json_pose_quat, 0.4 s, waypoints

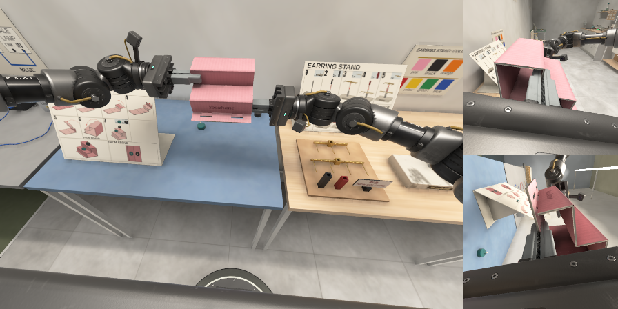R 551 -2 1114, 0 100 0, -18 0 98, 2. L 564 130 1184, 0 -100 0, -98 0 -20, 2. Base. Camera 127 6 1400, 64 5 -76, 8 -100 0
{"right": {"position": [0.551, -0.002, 1.114], "rotation": [0.064, -0.063, 0.706, 0.703], "gripper": 0.002}, "left": {"position": [0.564, 0.130, 1.184], "rotation": [0.446, 0.446, -0.547, 0.550], "gripper": 0.002}, "base": [0.000, 0.000, 0.000]}

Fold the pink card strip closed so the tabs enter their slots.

{"right": {"position": [0.558, -0.002, 1.118], "rotation": [0.064, -0.062, 0.704, 0.704], "gripper": 0.000}, "left": {"position": [0.563, 0.128, 1.184], "rotation": [0.434, 0.437, -0.557, 0.556], "gripper": 0.000}}
